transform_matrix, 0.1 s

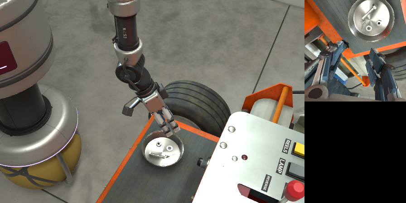R 260 457 190, 20 39 -90, -98 2 -21, 60. Camera 848 206 1051, -61 20 -77, 31 95 1
matrix: 0.067 -0.978 0.197 0.260 -0.921 0.015 0.390 0.457 -0.384 -0.207 -0.900 0.190; gripper: 0.060

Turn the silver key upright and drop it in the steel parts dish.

matrix: 0.066 -0.979 0.195 0.260 -0.922 0.015 0.387 0.456 -0.382 -0.206 -0.901 0.192
